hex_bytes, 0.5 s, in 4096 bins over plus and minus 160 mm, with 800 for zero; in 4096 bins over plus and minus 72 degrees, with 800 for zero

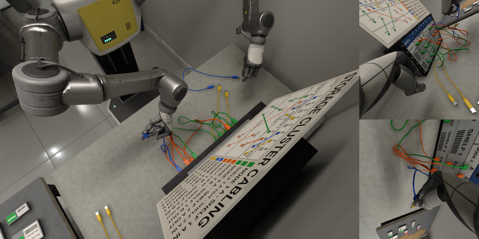R -132 710 230, -82 46 -34, 56 74 -36, 0, tips 17 40 136, 17 61 137, 7 49 67, -11 47 60. L 299 749 526, -7 97 -24, 11 25 96, 11, tips 15 -31 134, 16 -70 135, 7 -47 80, -11 -43 71. Base. Camera 941, -1 93 38, 100 1 0

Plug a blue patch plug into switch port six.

6088C34ED7FC4CA53FFFF800800800800800800800800800800800800800800800800800800E33800800800800800800800800800800800800800800800
